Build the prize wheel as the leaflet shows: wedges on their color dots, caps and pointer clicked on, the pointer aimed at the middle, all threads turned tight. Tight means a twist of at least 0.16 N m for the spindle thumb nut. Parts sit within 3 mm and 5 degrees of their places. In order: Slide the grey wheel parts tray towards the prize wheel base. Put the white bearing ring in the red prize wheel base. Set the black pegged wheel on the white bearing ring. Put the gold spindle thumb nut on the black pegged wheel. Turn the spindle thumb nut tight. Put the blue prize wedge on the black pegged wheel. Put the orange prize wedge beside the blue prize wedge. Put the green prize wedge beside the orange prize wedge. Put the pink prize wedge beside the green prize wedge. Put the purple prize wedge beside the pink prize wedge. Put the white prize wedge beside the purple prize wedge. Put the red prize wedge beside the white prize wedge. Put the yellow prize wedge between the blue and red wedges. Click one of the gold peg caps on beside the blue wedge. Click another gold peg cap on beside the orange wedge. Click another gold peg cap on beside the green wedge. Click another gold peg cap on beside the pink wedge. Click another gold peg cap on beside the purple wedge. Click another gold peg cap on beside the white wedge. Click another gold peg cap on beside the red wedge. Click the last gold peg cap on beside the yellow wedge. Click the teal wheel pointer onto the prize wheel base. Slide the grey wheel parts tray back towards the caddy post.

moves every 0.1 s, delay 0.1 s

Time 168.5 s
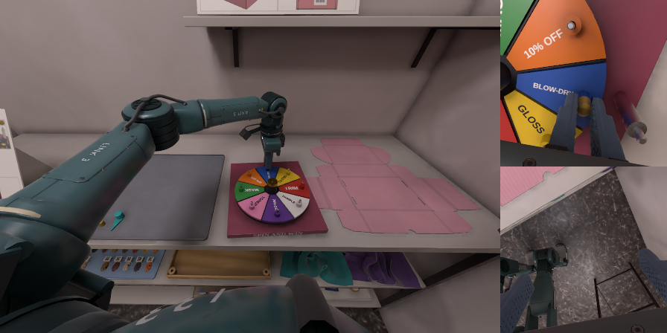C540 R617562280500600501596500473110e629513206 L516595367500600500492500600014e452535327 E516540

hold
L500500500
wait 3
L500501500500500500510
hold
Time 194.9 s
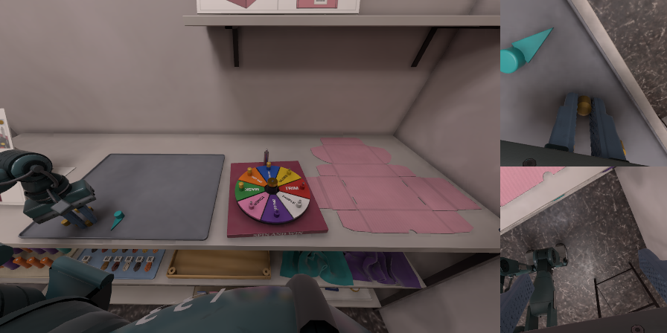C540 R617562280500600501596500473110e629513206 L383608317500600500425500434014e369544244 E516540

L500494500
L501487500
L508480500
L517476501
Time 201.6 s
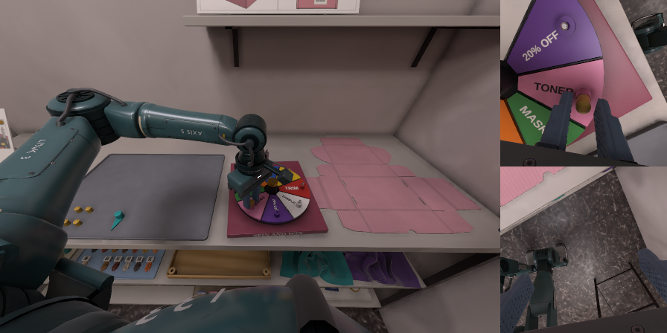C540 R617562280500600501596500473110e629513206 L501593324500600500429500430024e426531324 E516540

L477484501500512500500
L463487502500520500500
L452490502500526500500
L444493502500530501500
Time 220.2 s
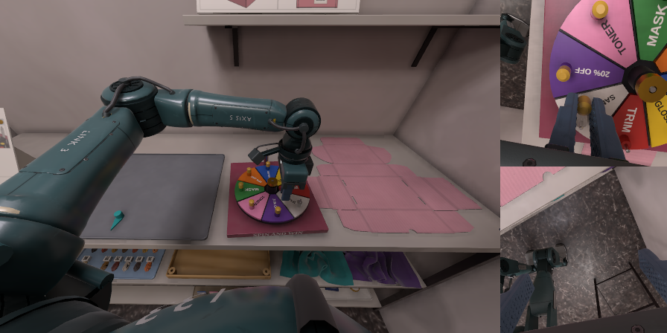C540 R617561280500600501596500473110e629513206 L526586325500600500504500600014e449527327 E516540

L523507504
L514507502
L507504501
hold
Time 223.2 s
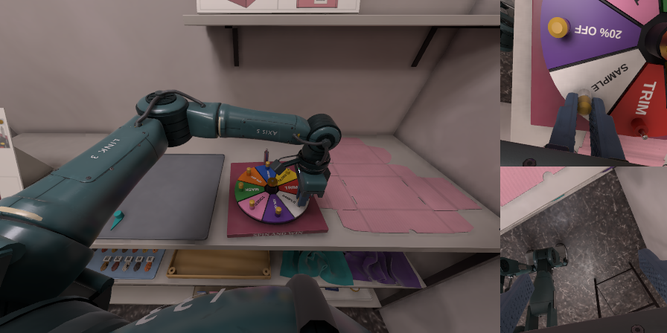C540 R617561280500600501596500473110e629513206 L536594326501600501504499600014e461532326 E516540

hold
hold
L500500500
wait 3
L500501500500500500510
hold
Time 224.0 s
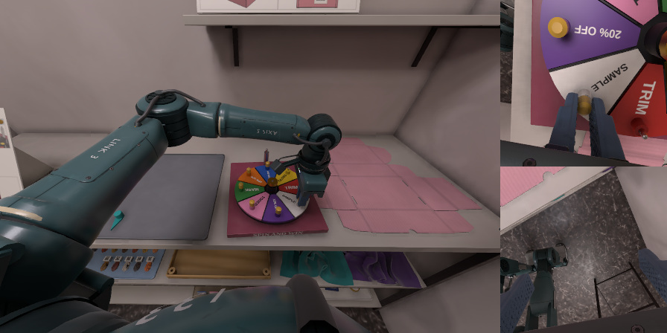C540 R617561280500600501596500473110e629513206 L536594326501600501504499600014e461532326 E516540

hold
hold
L500498500
L500493500499500500500
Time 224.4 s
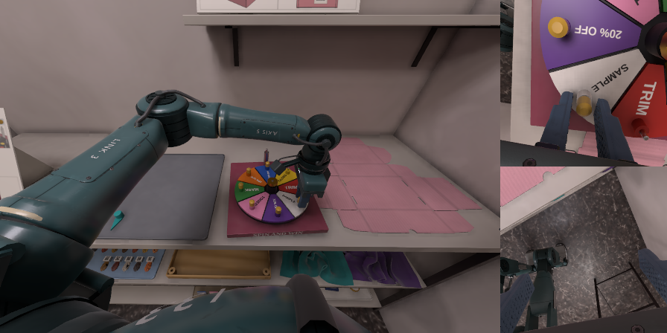C540 R617561280500600501596500473110e629513206 L536594326500600501504499600024e461532326 E516540

L496488500
L487484500
L475484500
L462486501
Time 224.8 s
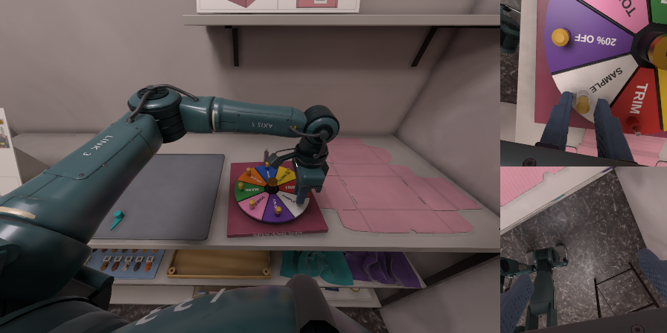C540 R617561280500600501596500473110e629513206 L532589326501600500504500600024e458530326 E516540

L450490501
L442493501
L437495500
L435496500
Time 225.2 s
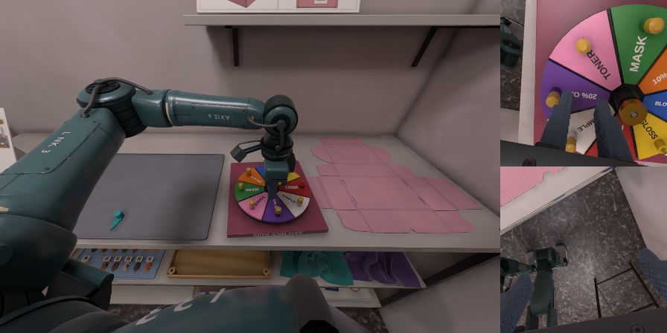C540 R617561280500600501596500473110e629513206 L511585327501600500504500600024e439527327 E516540

L435497501
L435499501e439501475
L435500501
L435500501
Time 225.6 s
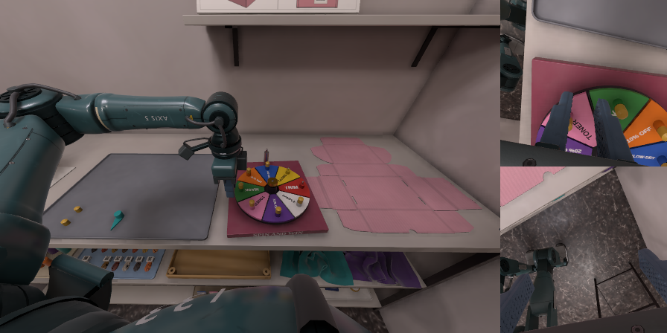C540 R617561280500600501596501473110e629513206 L484584327501600500504500600024e412528319 E516540

L435501502
L435501501
L435501501
L436501501
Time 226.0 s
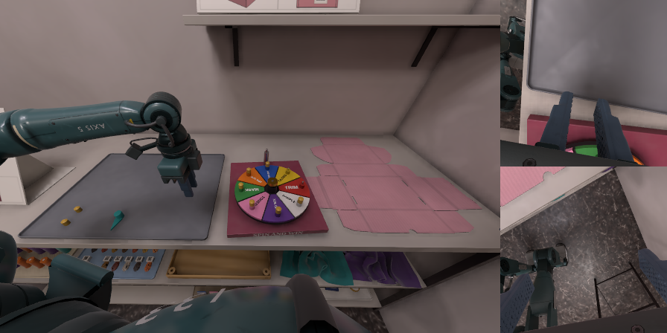C540 R617561280500600501596500473110e629513206 L457584327501600500504500600024e389532302 E516540

L436502501
L435503501
L435504501500500501500
L436504502
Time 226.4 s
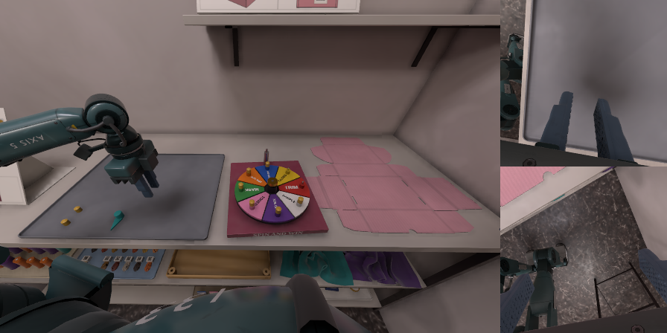C540 R617561280500600501596500473110e629513206 L429585328501600500504500600024e375537280 E516540

L436505502e491509461
L436506501e494509466
L436507501e495508469
L437509501e497504475
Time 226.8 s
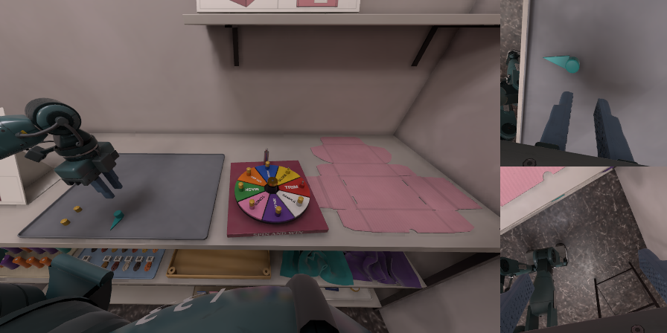C540 R617561280500600501596500473110e629513206 L402587328501600500504500600024e370541263 E516540

L438511501e499505483
L443512501
L450512502
L461513501
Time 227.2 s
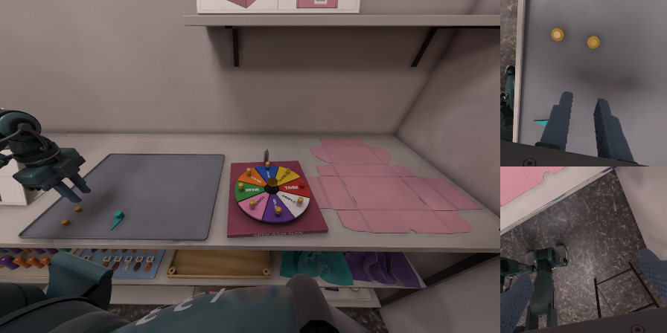C540 R617561280500600501596500473110e629513206 L377592328501600500504500600024e369543254 E516540

L471514501
L482513501
L491510501
L497505501
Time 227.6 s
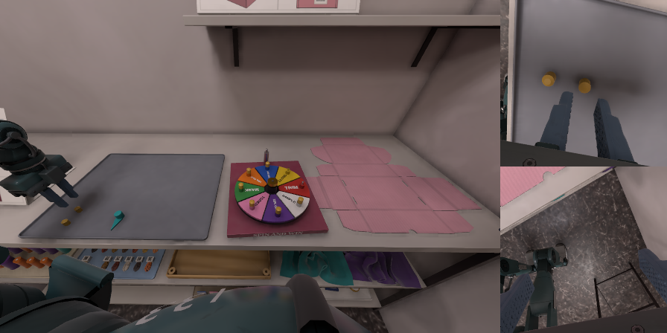C540 R617561280500600501596500473110e629513206 L366597328501600500504500600024e369542254 E516540

L500502500500500501500
hold
hold
L500507500
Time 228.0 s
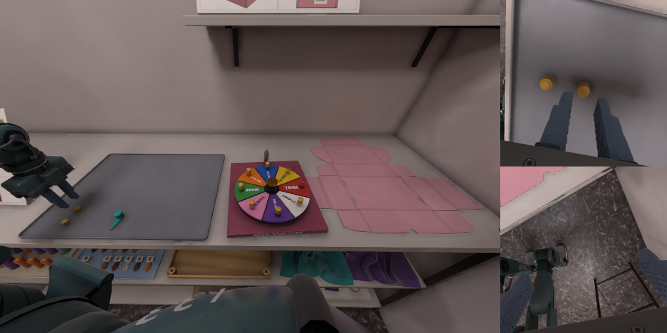C540 R617561280500600501596500473110e629513206 L366598328500600500504500600024e369542254 E516540

L501515500
L501519500
L500518500e500502501
L500515500e500502501
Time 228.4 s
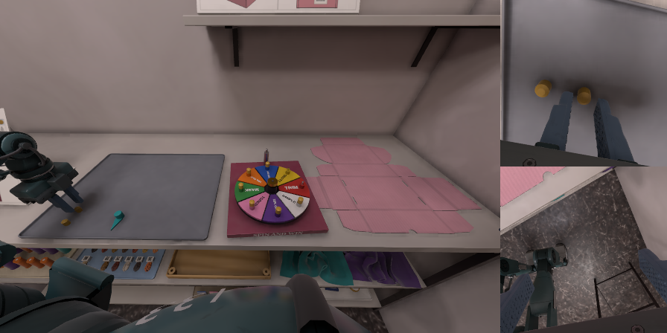C540 R617561280500600501596500473110e629513206 L366604328500600500504501600024e369542254 E516540

L500511500e500501501
L500506501e500500500
Le500500500
hold
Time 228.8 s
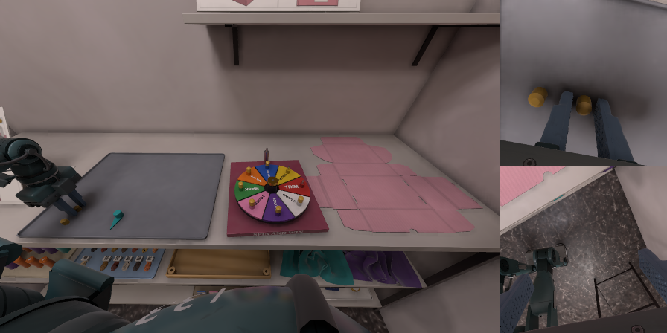C540 R617560280500600501596500473110e629513206 L366607328500600500504500600024e369541254 E516540

hold
L501500500500501500476
hold
L500500500500500500500
hold
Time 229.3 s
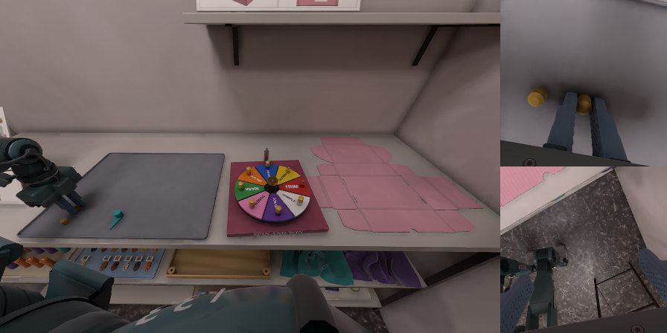C540 R617560280500600501596500473110e629513206 L366607328500600500505500600015e369541254 E516540

L500499500
L500493500
L501486500
L507479500
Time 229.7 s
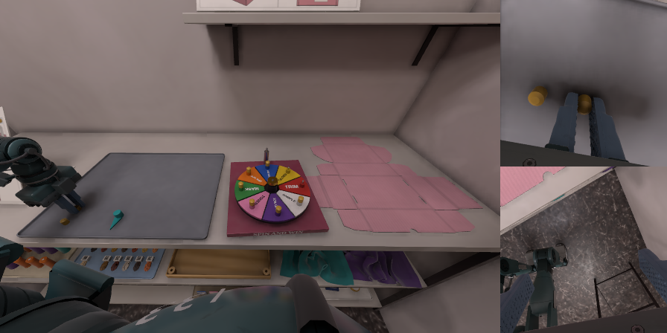C540 R617560280500600501596500473110e629513206 L366606328500600500504500600014e369541254 E516540

L516474501
L531474503
L545477504e501501508
L557481505e501500514
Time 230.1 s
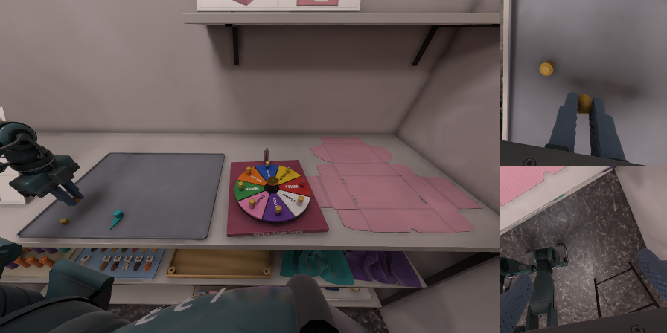C540 R617560280500600501596500473110e629513206 L373596329500600500504500600014e369541254 E516540

L563483506e502498520
L566485506
L567487506
L566490505
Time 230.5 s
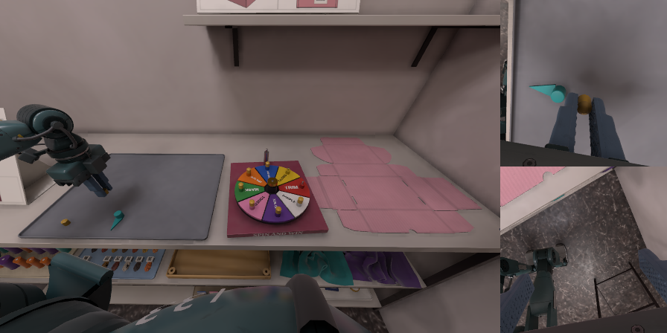C540 R617561280500600501596500473110e629513206 L399589332499600500504500600014e370541263 E516540

L567491505
L567491506
L567492506
L567493506e527486549
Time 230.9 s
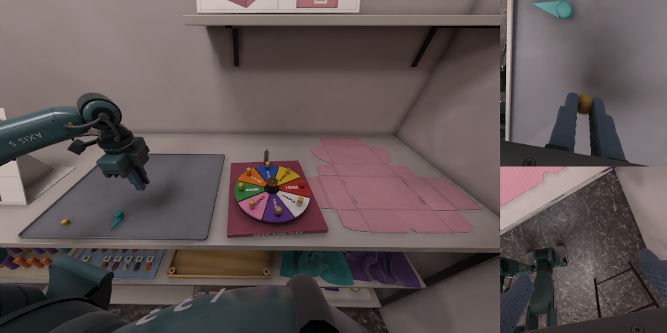C540 R617561280500600501596500473110e629513206 L427585334499600500504500600014e375537281 E516540

L567494505
L567494506
L567496506
L567497506
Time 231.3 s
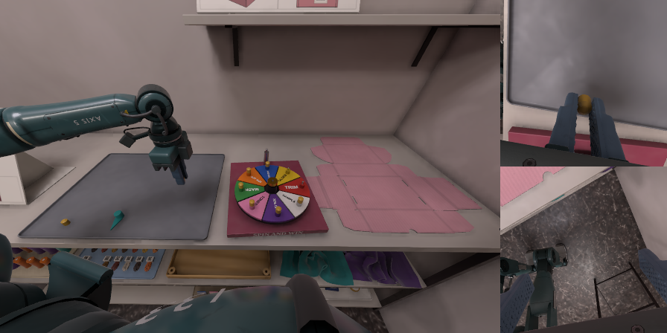C540 R617561280500600501596500473110e629513206 L455582336499600500504500600014e389531302 E516540

L567498506e553489538
L567499506e556491533
L567500506e559493528
L567501506e562497523
